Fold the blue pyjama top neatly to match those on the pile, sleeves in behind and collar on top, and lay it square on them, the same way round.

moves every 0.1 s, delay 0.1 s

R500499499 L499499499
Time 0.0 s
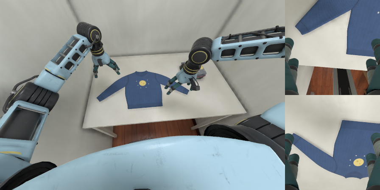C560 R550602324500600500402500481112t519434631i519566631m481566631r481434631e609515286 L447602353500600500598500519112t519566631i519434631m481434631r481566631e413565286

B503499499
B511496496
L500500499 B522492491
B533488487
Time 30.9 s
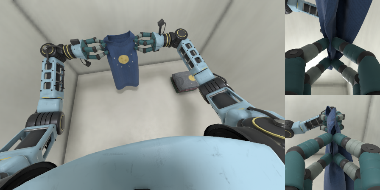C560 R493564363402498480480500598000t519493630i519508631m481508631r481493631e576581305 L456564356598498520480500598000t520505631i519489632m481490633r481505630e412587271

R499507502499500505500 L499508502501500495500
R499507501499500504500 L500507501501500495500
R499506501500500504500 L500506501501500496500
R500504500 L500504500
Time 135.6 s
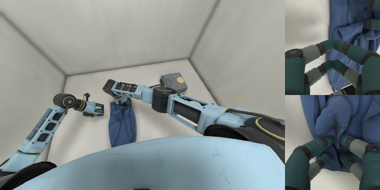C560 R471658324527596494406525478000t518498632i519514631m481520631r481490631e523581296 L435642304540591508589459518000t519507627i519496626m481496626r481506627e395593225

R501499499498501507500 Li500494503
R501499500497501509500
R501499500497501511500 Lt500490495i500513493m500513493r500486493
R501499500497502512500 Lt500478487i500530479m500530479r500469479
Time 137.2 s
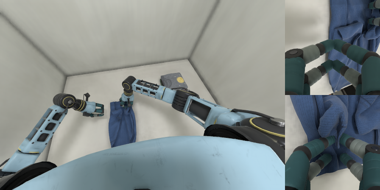C560 R471659324480596481404477484000t518499631i519515631m481520631r481491631e548591299 L435642304540591508589459518000t519506627i519497626m481496626r481506626e395593225

R498485498505500499500 Lt500486492i500521486m500522485r500479486
R497483498506500498500 Lt500492496i500513492m500513492r500487492
R497483498506500498500e501493506 Lt500498500i500504498m500505498r500496498
R495483499506500498500e498493507 Lt500505503i500495503m500495503r500505503
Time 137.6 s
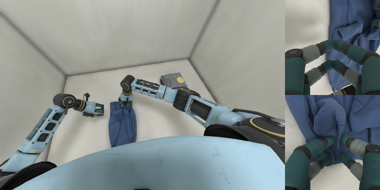C560 R470654324481597486404479483000t518499631i519515631m481520631r481491631e550591299 L435642304540591508589459518000t519507627i519496626m481496627r481506626e395593225

R494483501506500498500 Li500494503m500495503r500505503
R492483502506500499500 Lm500496502r500504502
R490483504507500499500 Lt500490495i500513493m500513492r500487493
R489483505508500499500 Lt500478487i500530479m500530478r500469479
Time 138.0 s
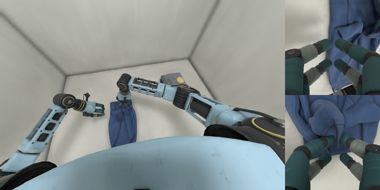C560 R468648325483598493403482482000t518498631i519515631m481520631r481491631e549589301 L435642304540591508589459518003t519511630i519492629m481492629r481511629e395593225

R488483506509500499500 Lt500473481i500536468m500535468r500464469
R486483507510500499500 Lt500480486i500528477m500528477r500471477
R485483508510500499500 Lt500486492i500520486m500521486r500479486
R485484508510500499500 Lt500493496i500512492m500513492r500487492
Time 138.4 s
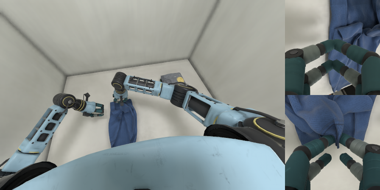C560 R463643327485599504403486480000t518498631i519515631m481520631r481491631e546586303 L435642304540591508589459518000t519506627i519497626m481496626r481506626e395593225

R486485508509500499500 Lt500499499i500503498m500504498r500496498
R489488506507500499500 Lt500505503i500494503m500494503r500506503
R493491504505500500500 Li500494503
R497495501503500500500
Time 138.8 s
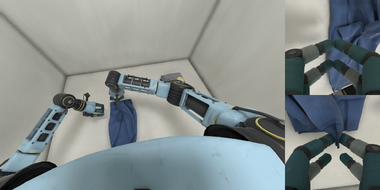C560 R458638330486598513403489479000t518498631i519515631m481520631r481491631e541583304 L435642304540591508589459518000t519510629i519494627m481493628r481509628e395593225

Lt500490495i500513493m500513493r500486493
Lt500478486i500530478m500530478r500469478
Lt500473481i500536469m500536468r500463469
Lt500480487i500528478m500529477r500471477
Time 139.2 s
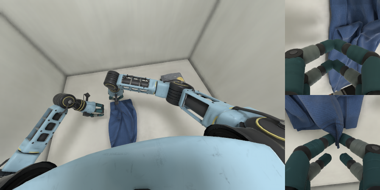C560 R458637331486598515403489478000t518498631i519515631m481520631r481491631e540583304 L435642304540591508589459518000t519507628i519497626m481496626r481507627e395593225

Lt500486492i500520486m500521485r500479485
Lt500492496i500512493m500513492r500487492
Lt500498500i500504499m500504498r500496498
Lt500504503i500494503m500495503r500505503
Lt500504502i500494503m500494503r500505502
Lr500504502
Lt500493496i500510495m500510495r500490495
Lt500480488i500528481m500528481r500472482
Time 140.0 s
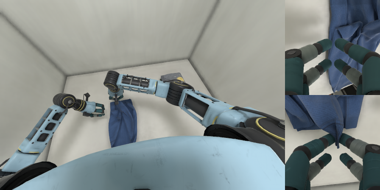C560 R458637331486598515403489478000t518498631i519515631m481520631r481491631e540583304 L435642304540591508589459518003t519511630i519492628m481491629r481511629e395593225

Lt500472481i500537468m500537468r500462469
Lt500478486i500530476m500530475r500469476
Lt499484491i500522484m500523484r500477484
Lt499490495i500514491m500515491r500485491
Lt500497499i500505497m500506497r500494497
Lt500503502i500496502m500497502r500503502
Lt500505502i500494502m500495502r500506502
hold
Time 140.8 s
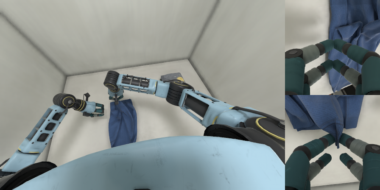C560 R458637331486598515403489478000t518498631i519515631m481520631r481491631e540583304 L435642304540591508589459518000t519508628i519495627m481495627r481507628e395593225

Lt500492496i500511494m500511494r500489494
Lt500479488i500528481m500528481r500471481
Lt500472481i500536469m500536468r500463469
Lt500479487i500529478m500529477r500470477
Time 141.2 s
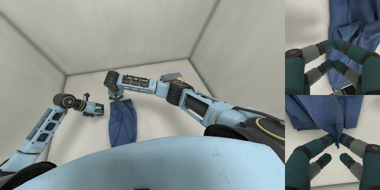C560 R458637331486598515403489478000t518498631i519515631m481520631r481491631e540583304 L435642304540591508589459518000t519507628i519496626m481496626r481507627e395593225

Lt500485492i500521486m500522485r500477485
Lt500491496i500513493m500514492r500486492
Lt500497499i500504498m500505497r500494497
Lt500503502i500495503m500496502r500504502
Lt500504502i500494503m500494502r500505502
hold
Lt500492496i500511494m500511494r500489494
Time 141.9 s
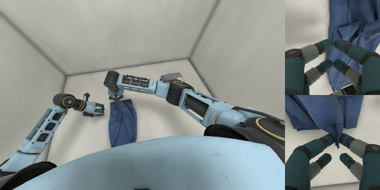C560 R458637331486598515403489478000t518498631i519515631m481520631r481491631e540583304 L435642304540591508589459518003t519511630i519492628m481491628r481511629e395593225

Lt500479488i500528480m500529481r500471481
Lt500472481i500536469m500537469r500463470
Lt500479486i500529477m500529477r500470477
Lt500485491i500521485m500522485r500478485
Lt500491496i500513492m500514492r500486492
Lt500497499i500504498m500505498r500495498
Lt500504502i500495502m500496502r500504502
Lt500505502i500494503m500494502r500505502
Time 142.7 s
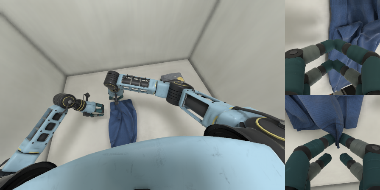C560 R458637331486598515403489478000t518498631i519515631m481520631r481491631e540583304 L435642304540591508589459518000t519507628i519496626m481496627r481507627e395593225

L501499497t500508502i500490503m500490503r500509503
L501499494500500499500t500513502i500484503m500485503r500514503
L500499488t500515501i500482502m500482502r500516502
L499500482500500498500m500487501r500511501e499496483
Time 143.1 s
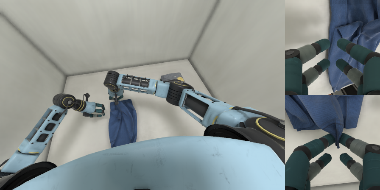C560 R458637330486598515403489478000t518498631i519515631m481520631r481491631e540583304 L435642303540591508589459518014t519516631i519486629m481486630r481516630e395593224

L499500476501500497500t500504500i500493501m500493500r500505500
L499500472501500496500i500498501m500498500r500501500
R500499499 L499500469501500495500t500499500i500501500m500501500r500499500
R498500499500498501500 L498500468501500495500t500498500
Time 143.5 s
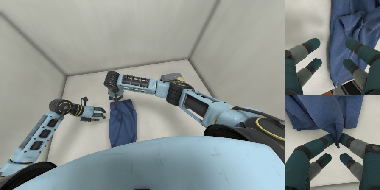C560 R458638330486598515403489478000t518498631i519515631m481520631r481491631e540583304 L434642297543590509588456518036t519526631i519474631m481474631r481526631e394591217

R495500497500496502500 L499500468500500495500i500502500
R492500496500494503500 L499500468500500496500m500501500r500499500
R489501494500492503500 L499500468500501496500
R487501492500491504500 L498500468501501496500m500501500r500499500e505487469
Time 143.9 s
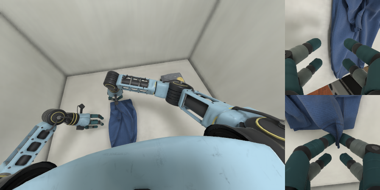C560 R456638330484598514404488475000t518498631i519515631m481520631r481491631e539583304 L433642286548587510585451518033t519524631i519476631m481475631r481525631e392585206

R485502491500490505500 L498500468501500495500t500499500
R485502490500489506500 L498500468501500495500i500501500m500501500r500499500
R485502489500489506500 L499500468500500496500
R484502489499489506500 L499500468500500496500
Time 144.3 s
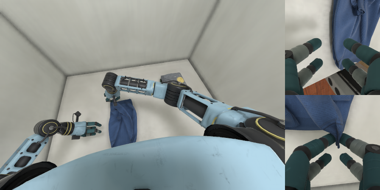C560 R450639327477597511409483463000t518499631i519515631m481520631r481491631e537583303 L432642274554584511582445517031t519523631i519476631m481476631r481524631e396579192

R484502489499489506500 L499500468500500496500
R483502489500489506500 L498500469501500496500
R484502488500489506500 L499500471501501496500e521494476
R484503487500489507500 L499500475500501496500e525501479
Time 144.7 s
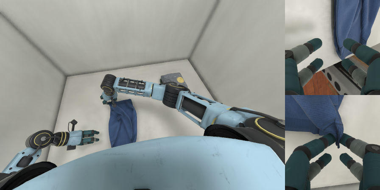C560 R445639324470595507415477453000t519499631i519515631m481520631r481491631e535584302 L432642265557581512580442516031t519523631i519477631m481476631r481524631e399576185

R484503486500489507500 L500500482e523506485
R483503485500489507500 L501500488e518506490
R483504484500489508500 L501500493500500499500
R484504484501489508500
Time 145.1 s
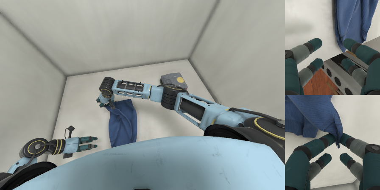C560 R438641320463593503424471442000t519499631i519515631m481520631r481491631e533585300 L431642259560579512577439516031t519523631i519477631m481476631r481524631e407577179

R485504484501490507500 L501500498500500500500
R487502486501491506500
R491502489500493505500
R495501493500495504500
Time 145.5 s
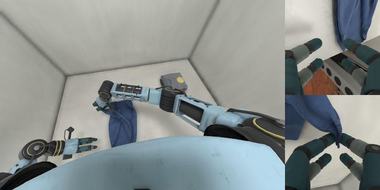C560 R433642314455589499434466433000t519499631i519515631m481520631r481491631e532586298 L431642258560579512577438516031t519523631i519477631m481476631r481524631e409577178

R498501496
hold
hold
R501499499
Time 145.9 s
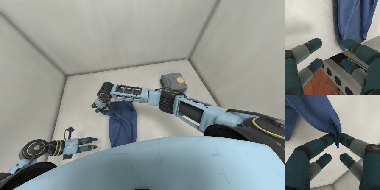C560 R431643313453588497438464431000t519499631i519515631m481520631r481491631e531587297 L431642258560579512577439516031t519523631i519477631m481476631r481524631e408577178

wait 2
Re499496504
R501499499e500492507
Re500488510
L500499498
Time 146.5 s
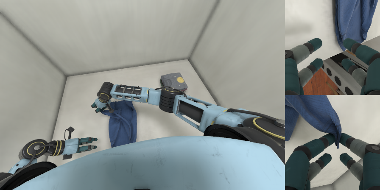C560 R431643313453588497438464431000t519499631i519515631m481520631r481491631e531586298 L431642258560579512577439516031t519523631i519477631m481476631r481524631e409577178

R500500498500499500500 L498498496e507503497
R497500495500498501500 L495497492e511504495
R494500492500496502500 L493497489e514503493
R492500489501495503500 L492496487e514501493
